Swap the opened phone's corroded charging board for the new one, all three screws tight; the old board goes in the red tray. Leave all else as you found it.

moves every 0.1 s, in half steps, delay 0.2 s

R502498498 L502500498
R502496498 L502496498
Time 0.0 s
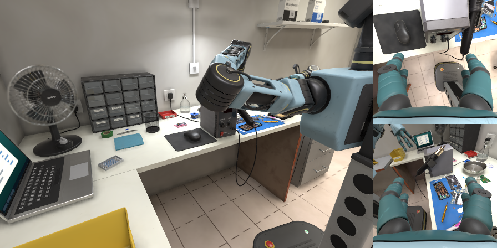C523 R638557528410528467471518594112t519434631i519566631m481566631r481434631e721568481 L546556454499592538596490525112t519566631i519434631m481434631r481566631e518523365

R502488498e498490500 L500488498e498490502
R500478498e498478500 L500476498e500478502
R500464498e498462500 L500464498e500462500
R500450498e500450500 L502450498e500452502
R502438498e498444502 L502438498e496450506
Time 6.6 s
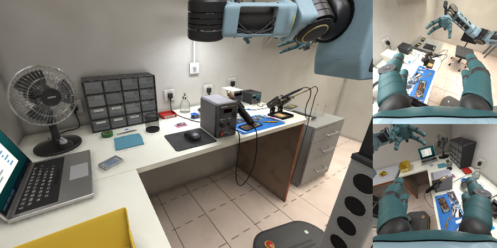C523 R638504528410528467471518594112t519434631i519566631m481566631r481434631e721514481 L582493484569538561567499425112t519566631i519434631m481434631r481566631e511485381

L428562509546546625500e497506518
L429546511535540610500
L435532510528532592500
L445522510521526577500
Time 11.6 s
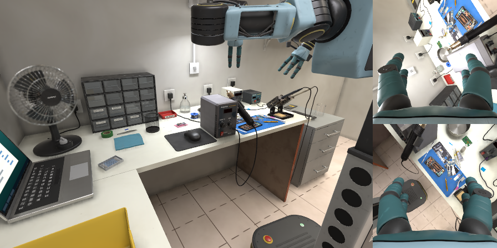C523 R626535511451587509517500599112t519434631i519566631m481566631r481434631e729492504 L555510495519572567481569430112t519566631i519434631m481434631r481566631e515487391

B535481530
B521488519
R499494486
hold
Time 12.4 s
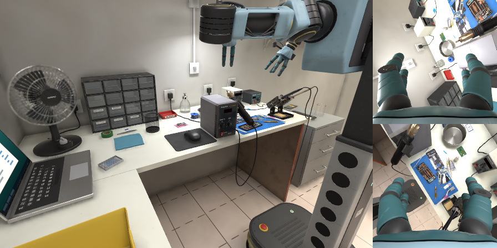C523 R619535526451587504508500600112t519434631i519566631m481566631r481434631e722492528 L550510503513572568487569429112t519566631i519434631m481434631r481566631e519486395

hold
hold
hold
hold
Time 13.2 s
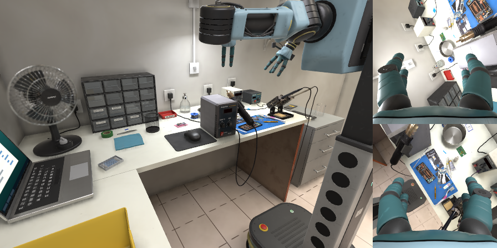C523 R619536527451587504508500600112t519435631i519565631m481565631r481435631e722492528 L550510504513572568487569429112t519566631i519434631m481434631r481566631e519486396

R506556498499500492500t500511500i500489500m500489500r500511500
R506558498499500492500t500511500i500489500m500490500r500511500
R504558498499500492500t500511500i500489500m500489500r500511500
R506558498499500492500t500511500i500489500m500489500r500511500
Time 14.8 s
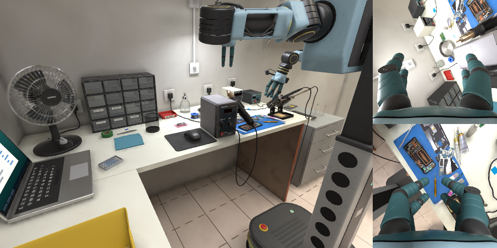C523 R621573526468595502508501600020t519483631i519519631m481519631r481481631e714505529 L550510504513572568487569429112t519566631i519434631m481434631r481566631e519487396

R504556498499500492500t500505499i500492498m500492498r500508498
R506558498499500492500t500509497i500488495m500488495r500512495
R506558498499500492500t500499501i500502501m500502501r500498501
R506558498499500492500
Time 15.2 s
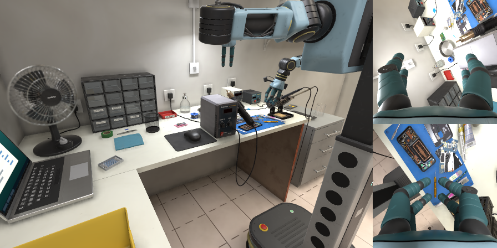C523 R622582526472596502508500600007t519488630i519511629m481511629r481489629e711509528 L550510504513572568487569429112t519566631i519434631m481434631r481566631e519487396

R506558500499500492500
R504558500499500492500e474518500
R506554500501500492500
R504538498502500494500
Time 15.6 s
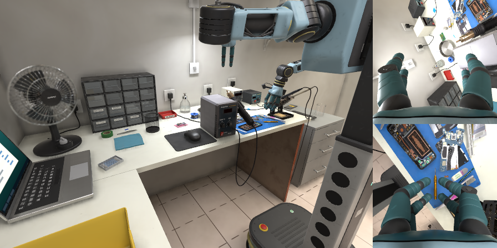C523 R623592526477597501508501600015t519484631i519515631m481515631r481485631e708512528 L550510504513572568487569429112t519566631i519434631m481434631r481566631e519487396

hold
R502506498
hold
R502500500
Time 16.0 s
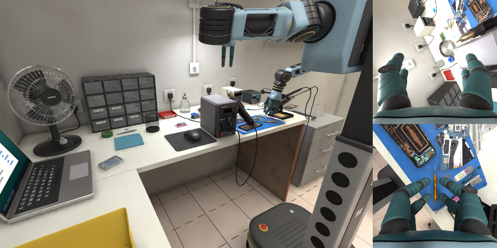C523 R623596526479598502508500600016t519484631i519516631m481516631r481484631e705514528 L550510504513572568487569429112t519566631i519434631m481434631r481566631e519487396

hold
Rt500509499i500492499
hold
Ri500492499
hold
Ri500497500
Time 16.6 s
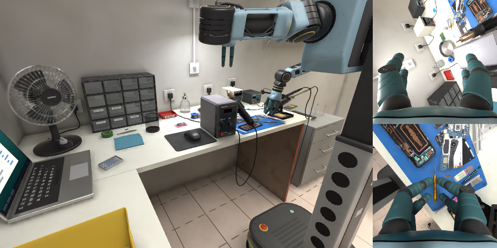C523 R623597526479598502508500600002t519492631i519510630m481516631r481484631e705514528 L550510504513572568487569429112t519566631i519434631m481434631r481566631e519487396

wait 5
R498524500499500486500
R496548500498500472500
R494566500498500464500
R494566500498500466500
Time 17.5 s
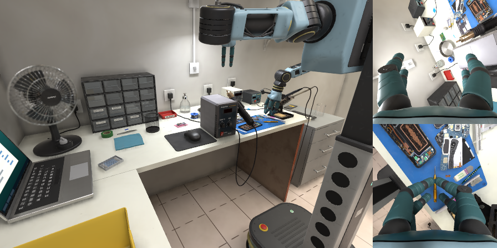C523 R623598527482598501508500600000t519493630i519507631m481516631r481484631e702515528 L550510504513572568487569429112t519566631i519434631m481434631r481566631e519487396

R496552498498500476500
R500538498
R502526498
R504522498
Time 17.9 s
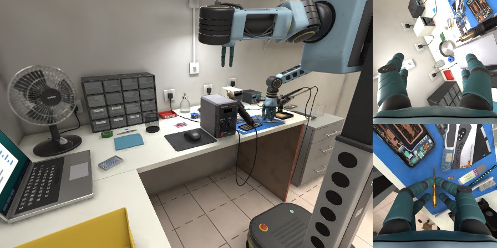C523 R622608527500600500508500600000t519493630i519507631m481516631r481484631e691520527 L549511504513572568487569429112t519566631i519434631m481434631r481566631e519487396

hold
Rt500501500i500499499
Ri500498499
hold
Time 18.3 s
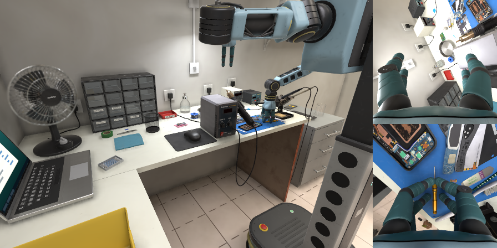C523 R622611527501600500508500600000t519493630i519507630m481516631r481484631e690521526 L550510504513572568487569429112t519566631i519434631m481434631r481566631e519487396

Rt500501501i500497499
hold
Rt500498500i500502501m500495500r500505500
Rt500498500
hold
R504510500m500494500r500506500
Rm500493499
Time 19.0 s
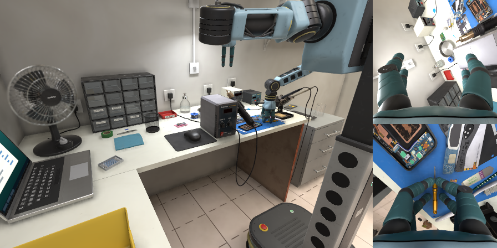C523 R622611527501600500508500600000t519492631i519508631m481516632r481485632e690521526 L549510504513572568487569429112t519566631i519434631m481434631r481566631e519487396

Rr500507499
Rm500492499r500508499
Rm500493499
Rm500499499
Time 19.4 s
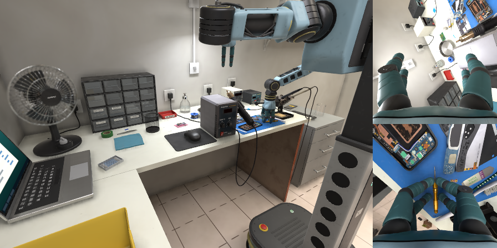C523 R622611526501600500508500600001t519492631i519509631m481512632r481486632e690521526 L549510504513572568487569429112t519566631i519434631m481434631r481566631e519487396

Ri500499500m500498499r500503499
Rt500504498i500492497m500491496r500510496
Rt500505498i500491496m500490496r500511495
Rr500511496
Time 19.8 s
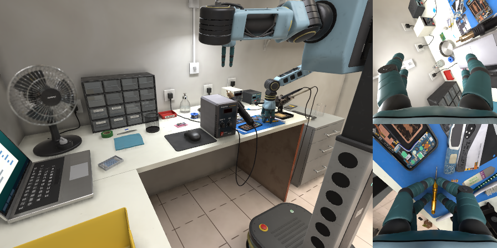C523 R622611526501600499508501600000t519492630i519509631m481510631r481486632e690521526 L549510504513572568487569429112t519566631i519434631m481434631r481566631e519487396

Rt500503499i500493497
Ri500494498
hold
hold
hold
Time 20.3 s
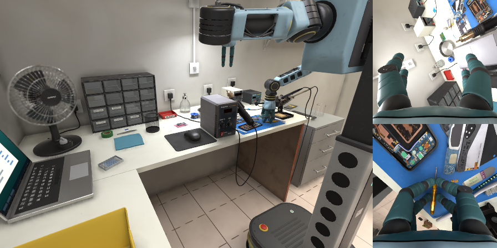C523 R622611526501600499508501600000t519494630i519507630m481508630r481486631e690521526 L549510504513572568487569429112t519566631i519434631m481434631r481566631e519487396

R504502502
R504494502
R504484502
R502476500e503484508
R502466498t500504498i500494497m500490495r500512495
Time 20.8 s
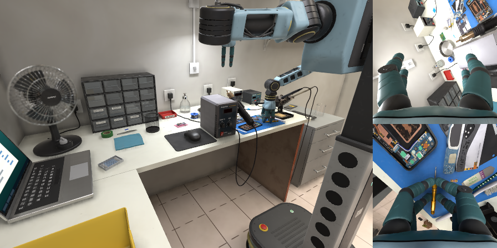C523 R622610527501600500508500600000t519494630i519506630m481509631r481487631e690521526 L549511504513572568487569429112t519566631i519434631m481434631r481566631e519487396

R502464498t500504498i500493496m500489495r500513495
R502472500t500505498i500492496m500487495r500515494
R502484500t500506497i500490495m500486494r500516493
Rt500506497i500490495m500485493r500517493
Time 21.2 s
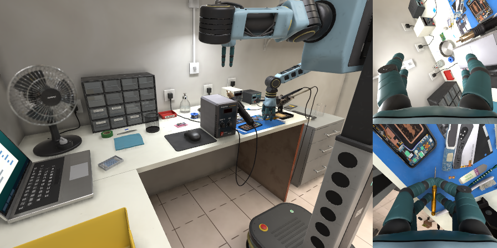C523 R622606526500600500508500600000t519495629i519504629m481509631r481488631e691518527 L550510504513572568487569429112t519566631i519434631m481434631r481566631e519486396

Rt500507497i500488494m500483492r500518492
Rt500508496i500487493m500482491r500519491
Rt500509495i500486492m500481490r500520490
Rt500510495i500485492
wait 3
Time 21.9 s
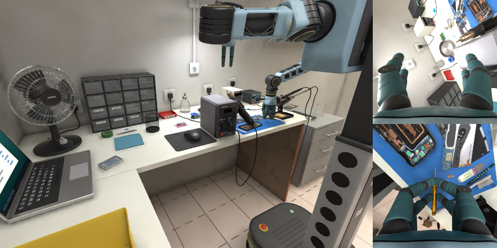C523 R622604527501600500508500600000t519494629i519505629m481509631r481489631e692517528 L550510504513572568487569429112t519566631i519434631m481434631r481566631e519486396

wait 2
Rt500509495i500486492
Rt500508495i500487492
hold
R496476504496506500500t500502499i500496497m500489495r500511495 L523496513500492498500t500488500i500512500m500512500r500488500
R489436509488514503500t500498501i500502500m500495498r500505498 L556492534499480492500
R489432511488516505500t500497501i500502500 L561492538501478492500t500489500i500511500m500511500r500489500
Rm500495498r500506498 Lt500489499i500510499m500510499r500490499
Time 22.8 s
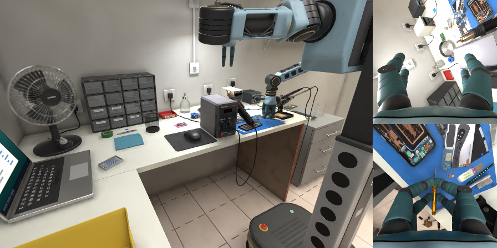C523 R621601527500600498511502599000t519493629i519506629m481509631r481488631e692516528 L552510506511572568490569428099t519557632i519442632m481442632r481558632e518488399

Rt500502499i500496498m500490496r500511496 Lt500489499i500511500m500511500r500489500
Rt500508496i500489494m500483492r500518492 Lt500489494i500511496m500511496r500489496
Rt500511495i500485493m500480490r500521490 Lt500486486i500512489m500512489r500488489
Rt500508496i500488494m500481491r500519491 Lt500484483i500515484m500515484r500485484
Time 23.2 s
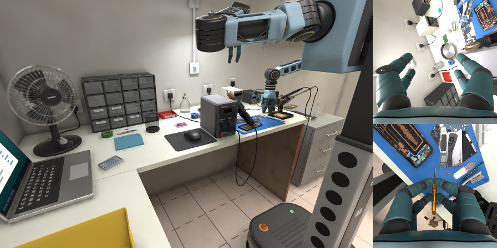C523 R620596528498600494515506599000t519493629i519505628m481509631r481488631e693515529 L557509509508572569497570428074t519544630i519454631m481454631r481546631e517491407

Rt500507497i500489495r500519491 Lt500487486i500515484m500515484r500485484
Rt500508497i500488494m500481490r500520490 Lt500491490i500512487m500512487r500488487
R498482502496504502500 L514496507500496498500t500492494i500509491m500509491r500491491
R489442509488516505500 L544492525502484494500t500499500i500501499m500501499r500499499
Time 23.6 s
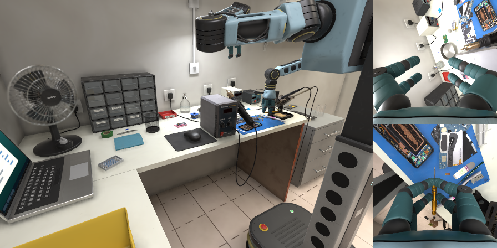C523 R620596528498600494515506599000t519494629i519504628m481509631r481489631e693515529 L557510509508572569497570428041t519527612i519471614m481471614r481529614e517491407

R479402517478528507500t500510496 L571490543501474490500t500496498i500508496m500508496r500492496
R473374524473536510500i500488494 L592488560501466486500t500498499i500503498m500503498r500497498
R472364528467542510500i500487494 L602486565501462484500t500498499i500502498m500502498r500498498
R468362528463548512500e509462513 L605484567503460484500t500499500i500501499m500501499r500499499
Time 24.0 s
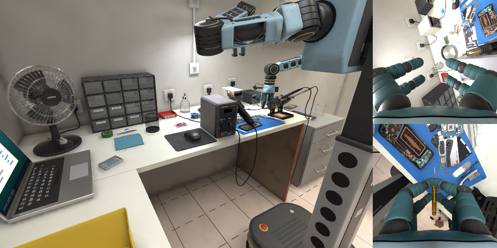C523 R617584530494599487526515595000t519494629i519504628m481509631r481489631e695511531 L565509515504571570508569429029t519523609i519477610m481477610r481523610e518495421

R468366528457554515500 L606482565503460484500
R466376526453560517500 L604482563503462486500i500501500r500499500
R468390526449564517500 L594486556503466486500
R470404526447566517500 L564490536
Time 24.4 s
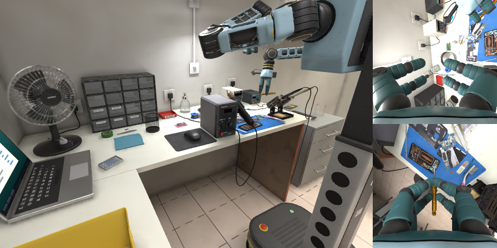C523 R613565534483594472546533582000t519495630i519503629m481509631r481489631e697507532 L579507524497571570527568432028t519522609i519478609m481478609r481522609e523498441

R472414526447568519500t500510495 L535494518502488496500
R469420522447568519500
R469422522447568519500
R469424520447568517500
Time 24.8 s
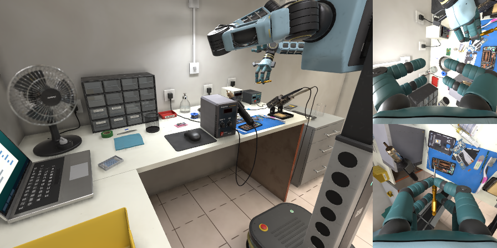C523 R607548538458579456567560544000t519494630i519504629m481509631r481489631e700506532 L589505531491571570539567437028t519522609i519478609m481478609r481522609e533496457

R471424522447568517500e534504492
R471426522447568517500e538500492
R471424520447568519500e539502489
R471424520449568519500 L500500496
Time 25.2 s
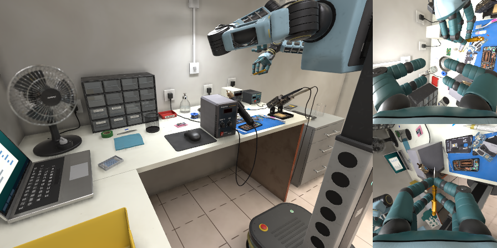C523 R601536542435561456569573499000t519494630i519504629m481509631r481489631e705507531 L589505531491571570539567437028t519522609i519478609m481478609r481522609e533496457

R471424518449568519500
R471424518449568519500
R473434514453560517500e534474498
R483454509469540512500e524472500
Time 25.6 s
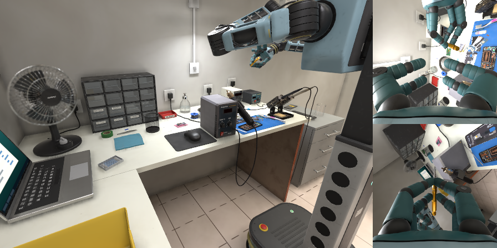C523 R597525545417545468556573461000t519494630i519504629m481509631r481489631e710507529 L589505531491571570539567437028t519522609i519478609m481478609r481522609e533496457

R492476505482522507500e512478503
hold
hold
hold
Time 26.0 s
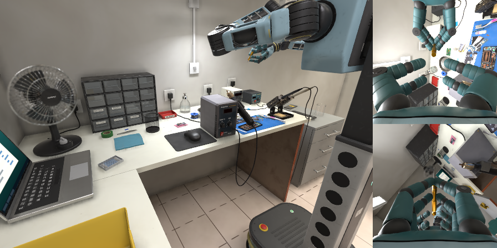C523 R594518547408535480539567437000t519494630i519504629m481509631r481489631e715503529 L589505531491571570539567437028t519522609i519478609m481478609r481522609e533496457

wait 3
R498500494 L498498496
hold
hold
R500498496
L500500498
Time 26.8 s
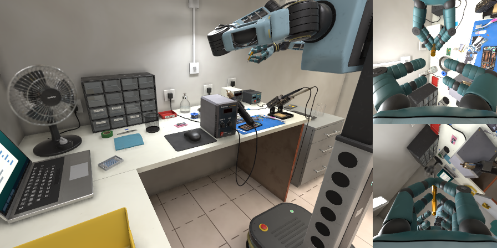C523 R594518547408535480539567437000t519494630i519504629m481509631r481489631e715503529 L589505531491571570539567437028t519522609i519478609m481478609r481522609e533496457

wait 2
L499508508
L497520522
L496528530
L494532532
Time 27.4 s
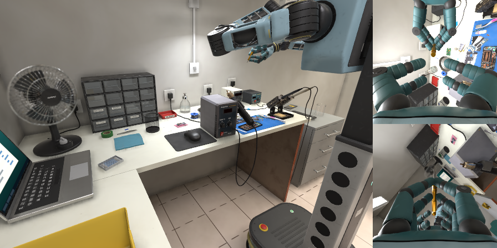C523 R594518547408535480539567437000t519494630i519504629m481509631r481489631e715503529 L589505531491571570539567437028t519522609i519478609m481478609r481522609e533497457

L496528528
L496526524
L497524520
L497522518
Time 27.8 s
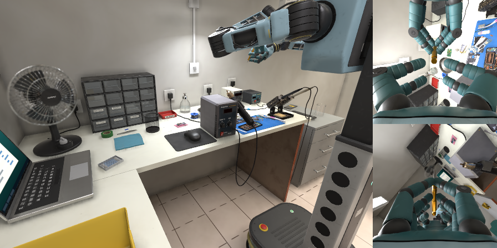C523 R593518547408535480539567437000t519494630i519504629m481509631r481489631e715503529 L588511537491571570539567437028t519522609i519478609m481478609r481522609e534499458

L497516514
hold
hold
hold
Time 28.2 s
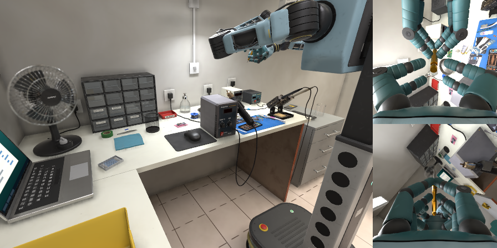C523 R594518547408535480539567437000t519494630i519504629m481509631r481489631e715503529 L587514540491571570539567437028t519522609i519478609m481478609r481522609e535500458

hold
L500500498
L498502498
hold
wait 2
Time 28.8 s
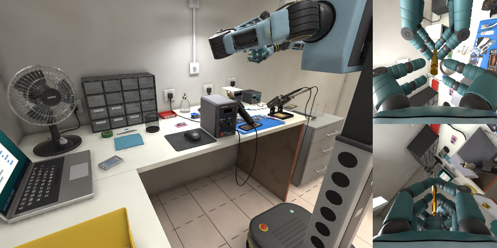C523 R594518547408535480539567437000t519494630i519504629m481509631r481489631e715503529 L587515540491571570539567437028t519522609i519478609m481478609r481522609e535500458

hold
Lt500495500i500505500m500505500r500495500
hold
Lt500495500i500505500m500505500r500495500
Lt500495500i500505500m500505500r500495500
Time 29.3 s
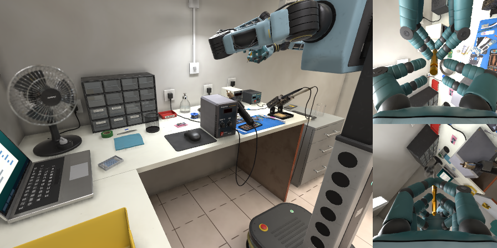C523 R594518547408535480539567437000t519494630i519504629m481509631r481489631e715503529 L587515541491571570539567437021t519518609i519481609m481481609r481519609e535500458

Lt500495500i500505500m500505500r500495500
Lt500495500i500505500m500505500r500495500
Lt500495500i500505500m500505500r500495500
Lt500495500i500505500m500505500r500495500
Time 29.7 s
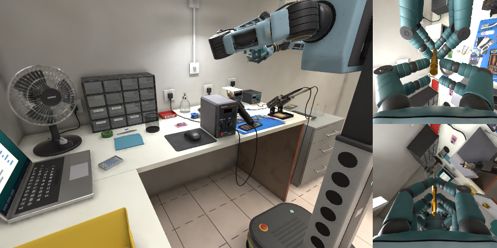C523 R594518547408535480539567437000t519494630i519504629m481509631r481489631e715503529 L587515541491571570539567437012t519513609i519485609m481486609r481515609e535500458

Lt500500499i500500499m500505500r500495500
Lt500501499i500499499m500505500r500495500
Lm500505500r500495500
Lt500499499i500502499m500500499r500500499
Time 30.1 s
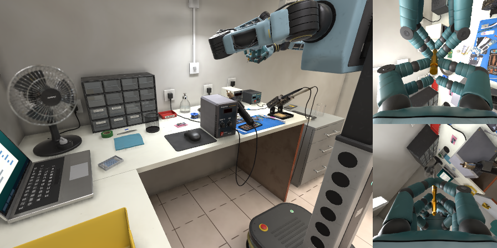C523 R594518547408535480539567437000t519494630i519504629m481509631r481489631e715503529 L587515540491571570539567437009t519512609i519487610m481492609r481508609e535500458

Lt500497499i500505498m500501498r500498498
Lt500495497i500507496m500503496r500496496
Lt500495497i500507496m500505496r500495496
hold
Li500507496
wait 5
Rt500508496i500489494m500484492r500517492
Rt500497499i500502499m500497497r500505497
Rt500485501i500516502m500511500r500491500
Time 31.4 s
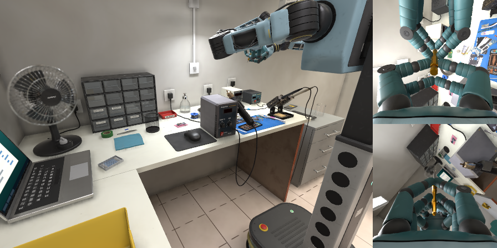C523 R594518547408535480539567437000t519494630i519504629m481509631r481489631e715503529 L587515541491571570539567437006t519510608i519488609m481494607r481506607e535500458

Rt500482501i500521502m500516500r500486500
Rm500517500r500484500
Rm500511500r500490500
Rm500504500r500496500
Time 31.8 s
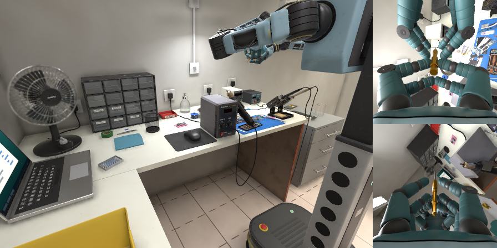C523 R594518547408535480539567437023t519479631i519518631m481519631r481481631e715503529 L587515541491571570539567437006t519510608i519488609m481494607r481506607e535500458

Rt500499500
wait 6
R538484506
R579470515502498500500
R610460521514494495500
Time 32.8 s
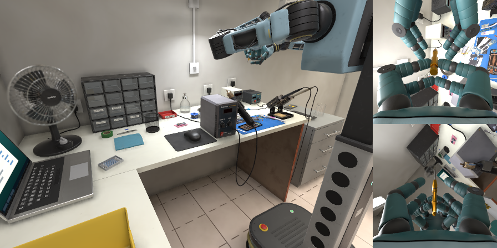C523 R594517547408535480539567437035t519475631i519525631m481526631r481474631e716503529 L587515541491571570539567437006t519510608i519488609m481494607r481506607e535500458

R618458520527486490500 L506504494498502500500
R605466517545478483500 L515534479486510501500
R587474512559472478500 L524568462472518504500
R567484508567468476500 L533596448460526507500
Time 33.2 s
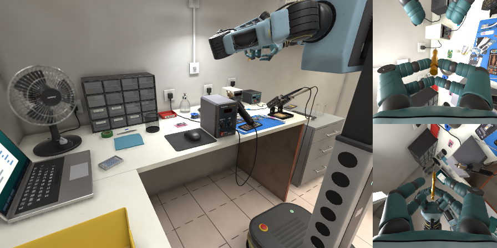C523 R612512551411541480545572447035t519475631i519526631m481526631r481474631e727498524 L588516540492572569538566435006t519510608i519488609m481494607r481506607e534500457

R554490504570468473500 L536608440456530507500
R548492505570468473500 L540612437454532507500e516532503
R544492503572468473500 L542614437452532507500
R540494501570468473500 L542614437452532507500
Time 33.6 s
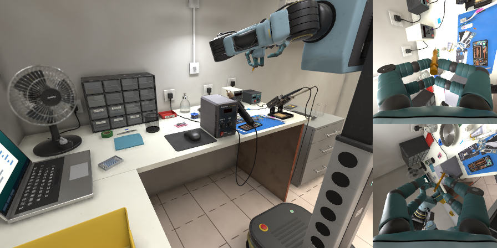C523 R621510552419557484559578479035t519474631i519526631m481526631r481474631e730494523 L593530533497583555527554420006t519510608i519488609m481494607r481506607e535503457

R538496502570468471500 L542614439452532507500
R538498500570468471500 L542614439452532507500
R538498500570468471500 L540614439454532505500
R538498500570468473500 L538614441456530505500
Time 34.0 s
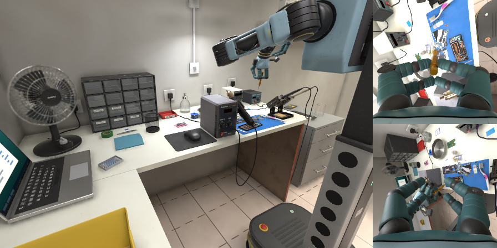C523 R629510553432573498571566524035t519474631i519526631m481526631r481474631e732490522 L600551522501596529507529404006t519510608i519488609m481494607r481506607e540509459

R538498498570468473500 L537612446460528505500
R538498498570468473500 L529612456468522504500e541542509
R538498498570468473500 L522608467476516504500e538544504
R538498500570468473500 L513606477486510501500
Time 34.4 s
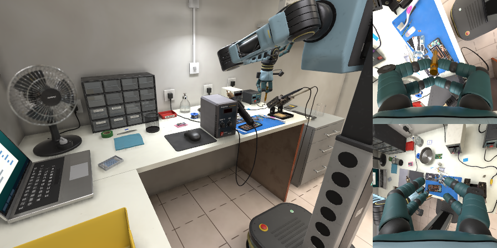C523 R634510554441579514572543555035t519474631i519526631m481526631r481474631e735488520 L606567514501600509493509401006t519510608i519488609m481494607r481506607e544513461

R536500498567470476500 L505602488494506500500
R526498498549478481500 L502602494
L500594496
L500568496
